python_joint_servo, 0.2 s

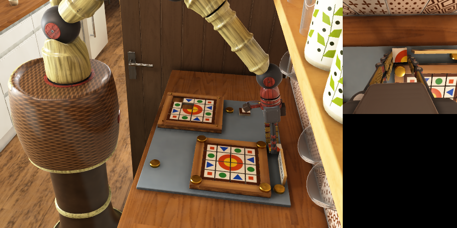R joints 13 47 30 60 1 31 -6, 778 -170 49, 20 -3 -98, -15 -99 1, 45. Torso joints 417. Base. Camera 385 -1160 843, 2 83 -55, 100 -2 0
arm.servo_j([0.229, 0.820, 0.524, 1.045, 0.023, 0.544, -0.100])
arm.gripper.move(0.045)
torso.move(0.417)
base.move(0.000, 0.000, 0.000)

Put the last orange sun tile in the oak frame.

arm.servo_j([0.229, 0.755, 0.545, 1.094, 0.028, 0.500, -0.109])
arm.gripper.move(0.035)
